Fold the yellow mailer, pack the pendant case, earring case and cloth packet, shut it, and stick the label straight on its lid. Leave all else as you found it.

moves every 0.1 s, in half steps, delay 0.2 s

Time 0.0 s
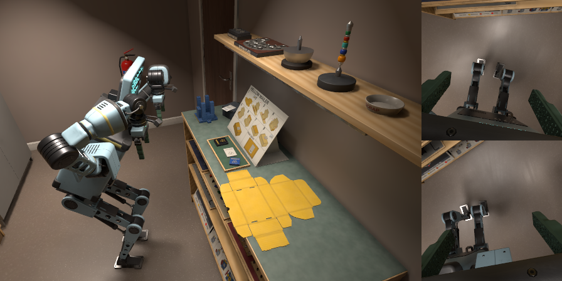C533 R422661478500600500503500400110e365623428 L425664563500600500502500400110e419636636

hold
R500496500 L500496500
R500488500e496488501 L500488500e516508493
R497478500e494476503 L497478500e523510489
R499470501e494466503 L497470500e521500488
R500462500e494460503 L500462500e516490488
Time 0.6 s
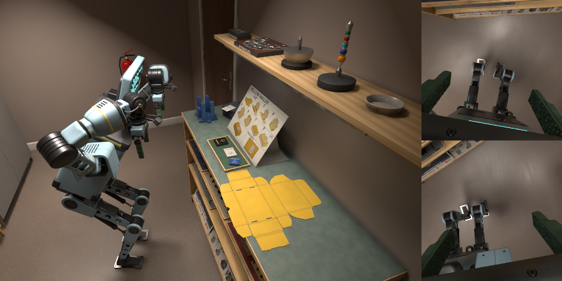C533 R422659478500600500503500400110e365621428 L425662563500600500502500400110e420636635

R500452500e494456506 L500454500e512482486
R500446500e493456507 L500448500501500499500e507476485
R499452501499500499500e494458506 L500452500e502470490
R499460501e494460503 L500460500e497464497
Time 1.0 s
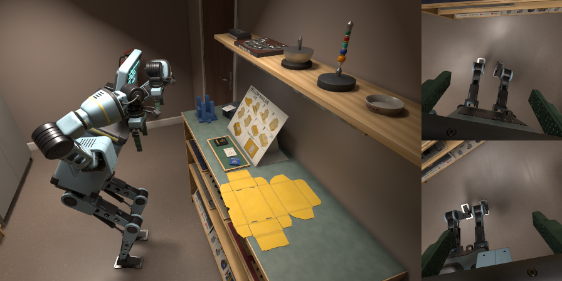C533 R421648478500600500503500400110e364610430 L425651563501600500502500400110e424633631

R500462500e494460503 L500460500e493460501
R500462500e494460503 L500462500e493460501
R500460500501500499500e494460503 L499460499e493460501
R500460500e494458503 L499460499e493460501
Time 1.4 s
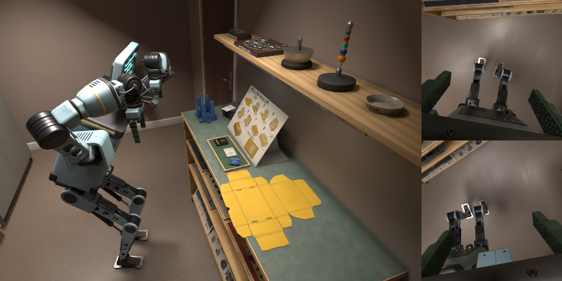C533 R421639478501600500502500400110e363601430 L425641563501600500502500400110e423624631

R499458499e494456503 L500458500e493460501
R499456499e496454504 L500458500499500499500e493458501
R500456500e494452506 L499456501e490456501
R499456501e494452506 L499456501e492456500
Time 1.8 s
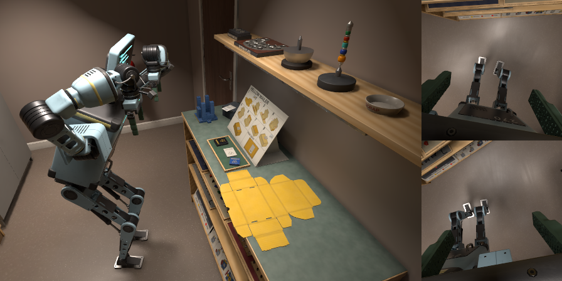C533 R421630478501600500503500400110e361594431 L425633563501600500502500400110e422617630

R499458501e494454503 L500458500e490456498
R500460500e494454503 L499460499e490458498
R499458499e493452504 L499458499e490458498
R500456500e491450505 L500458500e487456498
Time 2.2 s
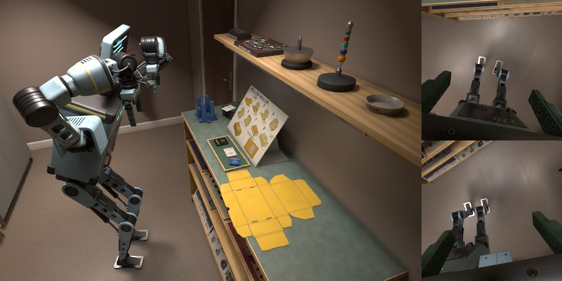C533 R421619478501600500502500400110e360581432 L424622563501600500502500400110e419605631

R500458500e491450505 L499458501e487458498
R500462500e493450504 L499460501e487460498
R501464501e494450506 L503464500e484460498
R503472500e496452507 L504474499e483464500
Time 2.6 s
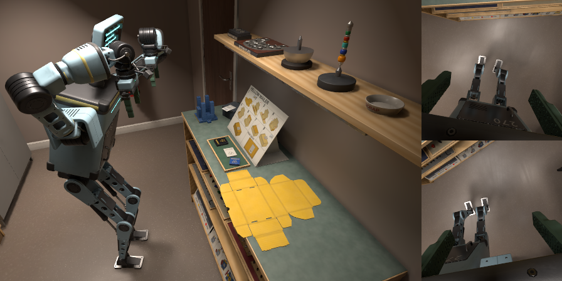C533 R421611478501600500502500400110e359573433 L424614563502600500502499400110e417598630

R506484500e499462504 L504486501501500501500e486474503
R506494500500500503500e504480501 L504496501
R506502500 L506504500500500503500
hold
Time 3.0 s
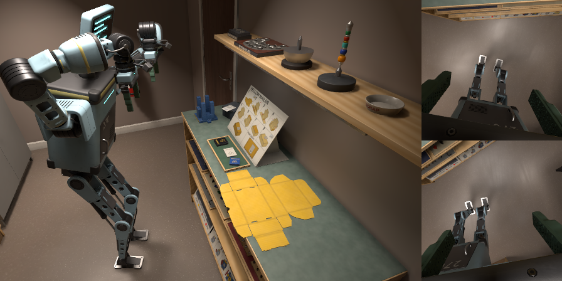C533 R421606478501600500503500400110e358563434 L425609563501600500502500400110e413591630

hold
hold
hold
hold
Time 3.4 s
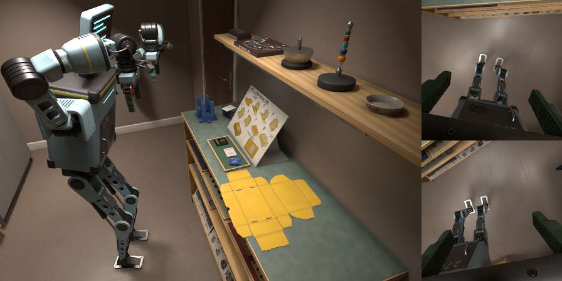C533 R422607478500600500503500400110e359562434 L426610563500600500502500400110e414591630

B501498500
B502495501
B503493502
B505491502
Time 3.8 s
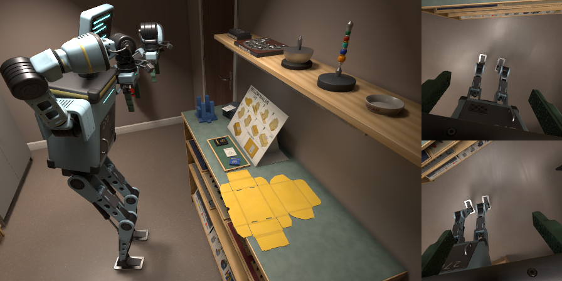C533 R422606478500600500503500400110e359562434 L426610563500600500502500400110e414591630

B506489502
B507487503
B507485504
B508482504
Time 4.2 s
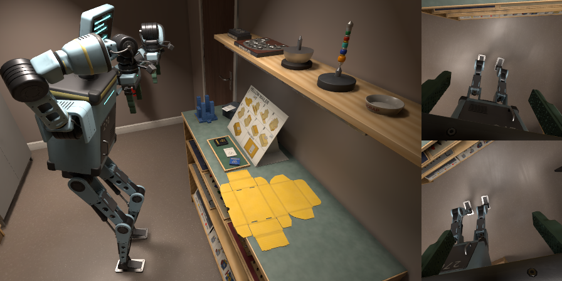C533 R426606474500600500503500400110e363562429 L428610558500600500503500400110e416591626

L499498499 B509480504
B511479505
B512477505
B513475506
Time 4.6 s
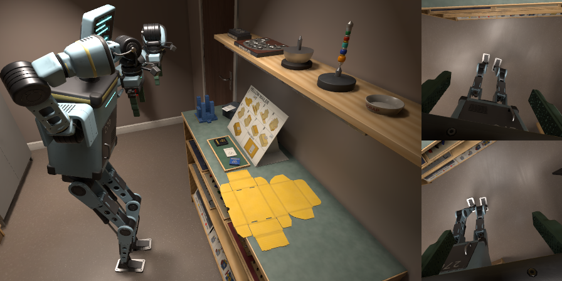C533 R430606467500600500505500400110e367562423 L432609552500600500504500400110e418591620

B513473506
B514472506
B515470507
R500500500 B515468508
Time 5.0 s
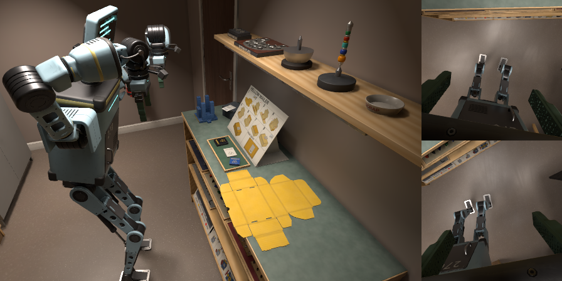C533 R437606458500600500506500400110e375562413 L438610543500600500506500400110e422591611

B516467508
B517466507
B518465507
B518464508
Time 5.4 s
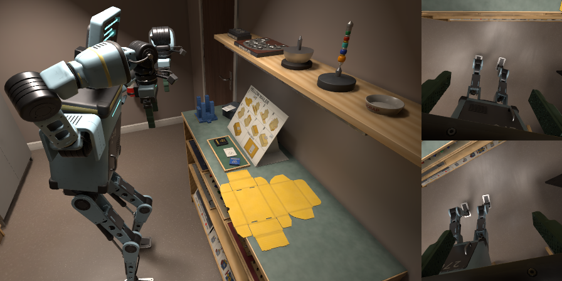C533 R447606446500600500509500400110e385562400 L445609531500600500508500400110e428591599

B518464509
B518463509
B519462509
B520461509
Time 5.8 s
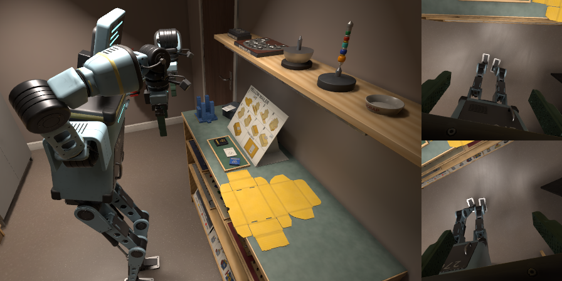C533 R459606431500600500512500401110e400562382 L455610516500600500511500401110e437591582

B520460508
B519460508
B519461509
B520461509
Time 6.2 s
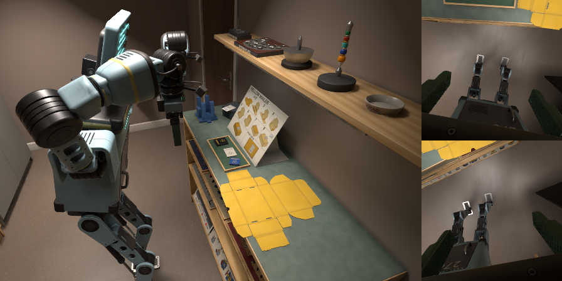C533 R472607417500600500514500401110e414562367 L465610502500600500514500401110e445591568

B520461509
B519461509
B519461509
B519462509
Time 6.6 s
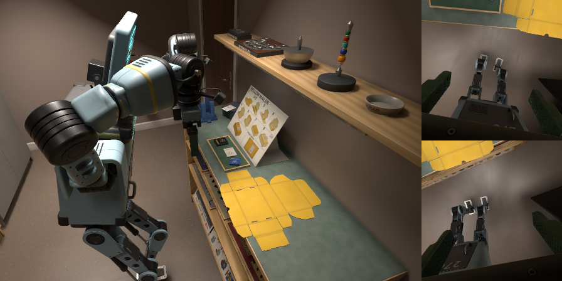C533 R484606404500600500517500401110e428562352 L476610489500600500516500401110e454591554

B519463509
B518463508
B518464508
B517465508
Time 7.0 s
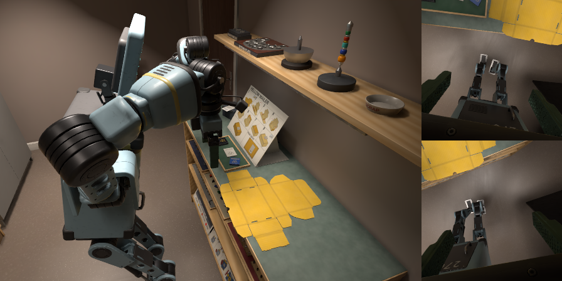C533 R497606392500600500520500402110e442562338 L486609476500600500519500402110e462591540

B517466508
B516468507
B515469507
B515470507
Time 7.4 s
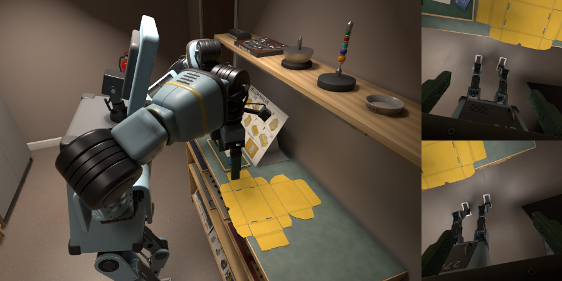C533 R508606380500600500522500402110e455562326 L495609464500600500521500402110e470591529

B514472506
B513474505
B512476505
B511477506
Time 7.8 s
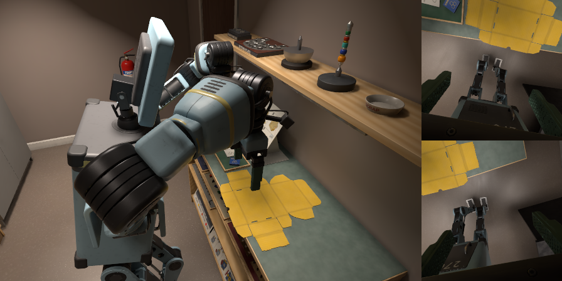C533 R518607371500600500524500403110e466562315 L504609455500600500523500403110e477591519

B510479505
B509481504
B509483504
B508485504
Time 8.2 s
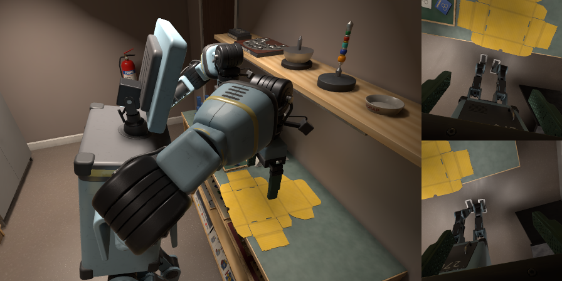C533 R525606366500600500525500403110e472562310 L509609449500600500524500403110e481591513

B506487503
B505490502
B504492502
B503494501
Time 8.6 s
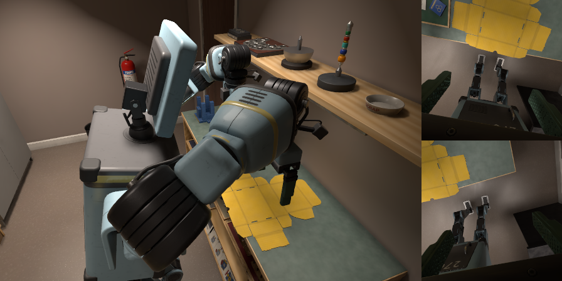C533 R530607361500600500526500403110e478562304 L514610445500600500525500403110e485591508

B502496501
hold
hold
hold
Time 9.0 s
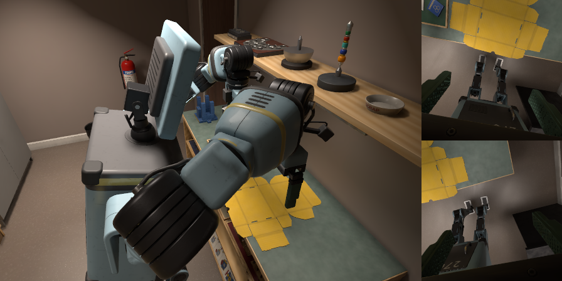C533 R532606360500600500526500404110e481562302 L515609443500600500526500403110e487591506

hold
L500502497499500501500
L497504491494498503500
L495504486490496504500
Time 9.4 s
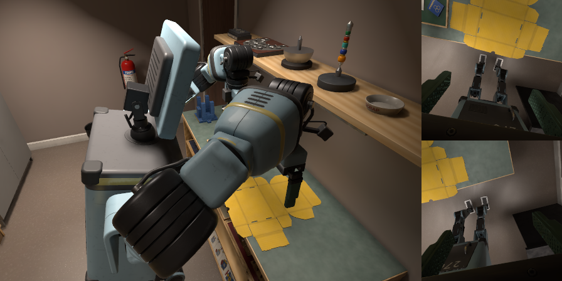C533 R532606360500600500526500404110e481562302 L515610443500600499526500403110e487591506

L492506483489494505500e499502504
L489506477484490510500e497500506
L486506469480488511500e498504507
L485506464476486515500e504514507
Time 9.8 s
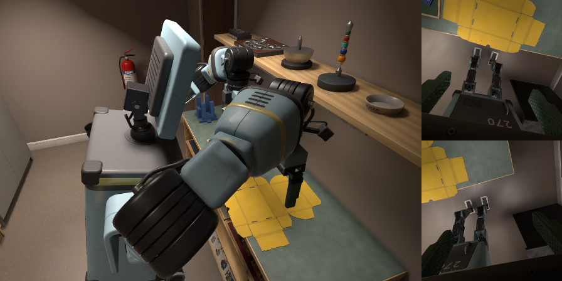C533 R532606360500600500526500404110e481562302 L513611440496600492530494405110e487592506

L481502460474484519500e501514510
L477500456471480522500e500512511
L475494451470478526500e497512514
L474488450467474532500e498516516
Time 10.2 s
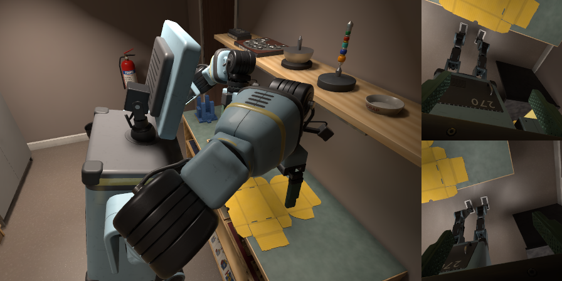C533 R532606360500600500526500404110e481562302 L509611431486595473542481411110e487594508

L474478447465472536500e498518516
L475472449464468543500e500522517
L480462450465466550500e498522518
L485454453465464556500e498524518
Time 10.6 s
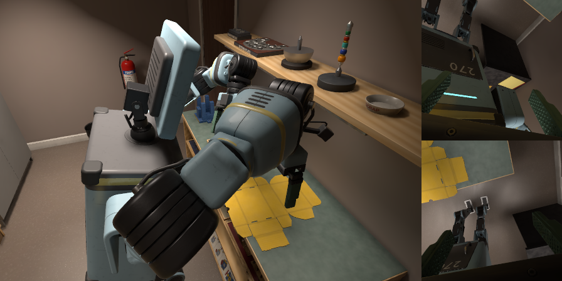C533 R532606360500600500526500404110e481562302 L504608420471579447565475428110e487597511

L492442455465464562500e495522518
L502436462466462569500e495522518
L516432471467460576500e495528521
L530430479467462581500e495530521
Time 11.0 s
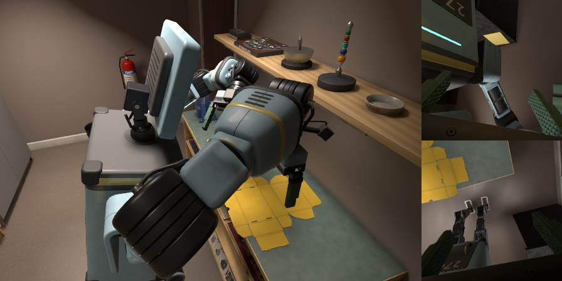C533 R532606360500600500526500404110e481562302 L501595409462541417591500458110e486602516

L545430490469464586500e494526520
L562438498469464591500e494528520
L578446509470464596500e493528521
L590460519471466600500e491528520
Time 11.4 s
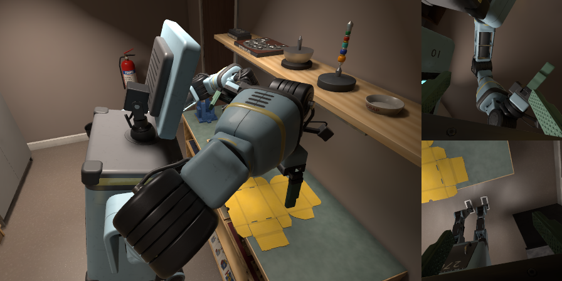C533 R532606360500600500526500404110e481562302 L511580406475498403582552478110e485608520

L601478530470468604500e490528521
L607498539470470604500
L611524546470472607500
L607542550470474607500
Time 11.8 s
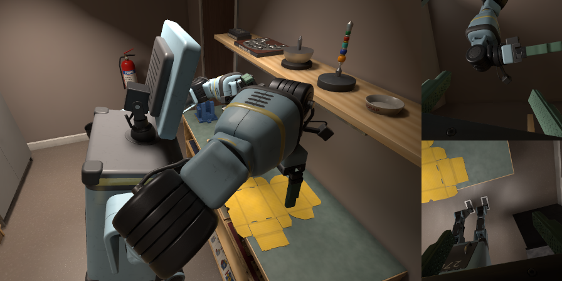C533 R532607360500600500526500404110e481562302 L533575412513471405526593475110e483614525

L602566554470474607500
L592588558470472604500
L578606558471472603500
L560620556473472601500
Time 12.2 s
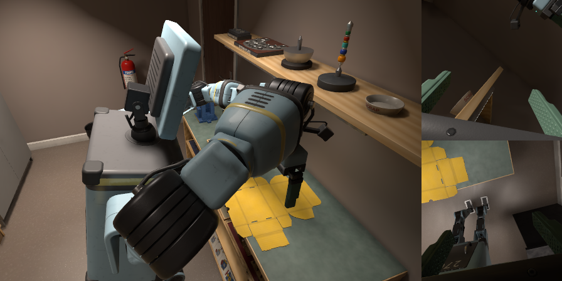C533 R532606360500600500526500404110e481562302 L553586422549476416465583456110e481618527

L541630555474472597500
L522638551477472594500
L503640550480470592500
L484636546483470589500
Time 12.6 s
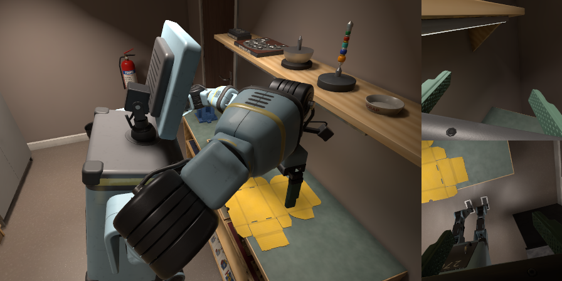C533 R532606360500600500526500404110e481562302 L565613434573509432433529432110e478623531

L468630542484472585500
L454620536487472579500
L443610533490474573500
L437598530494476569500
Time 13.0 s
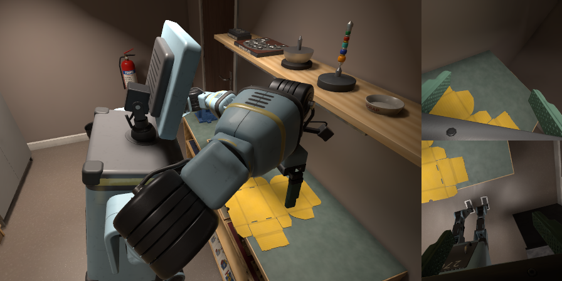C533 R532606360500600500526500404110e481562302 L559646445565553445453472417110e474628534

L434584527497478564500
L432572524499480557500
L432562521500482552500e490514507
L436552520501484547500e493514504
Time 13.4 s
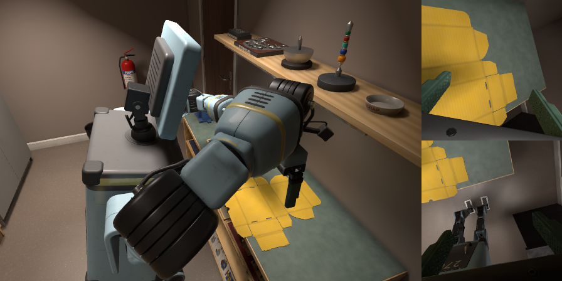C533 R532606360500600500526500404110e481562302 L544665452542577452487453413110e471630536

L443540516502486540500e493510504
L449532513504490535500
L456524512502492528500
L464518509502494523500
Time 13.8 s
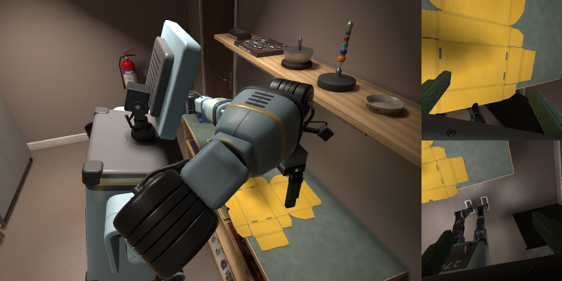C533 R532606360500600500526500404110e481562302 L532674455523587457509454412110e469633537

L474512505503496517500
L486506503501496510500
L493502501
hold
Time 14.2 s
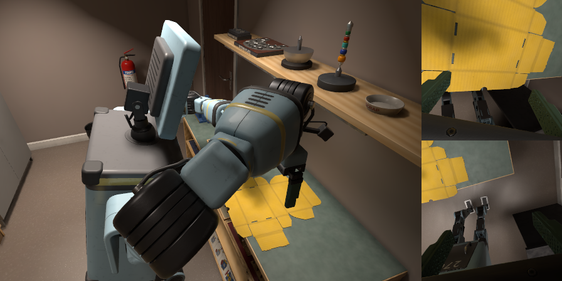C533 R532606360500600500526500404110e481562302 L525677457511591459520458412110e469633538

hold
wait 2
R500500494
R502500487501502499500
R500500480
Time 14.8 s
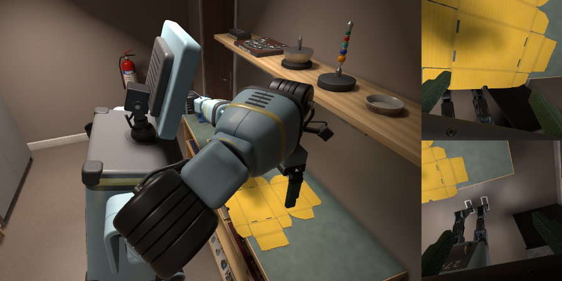C533 R532606360500600500526500404110e481562302 L525677457510591459521458412110e468633538

R502500473503502497500e483506483
R503502466503504497500e478508480
R501502460503504497500e479514473
R499504453504504496500e478518466
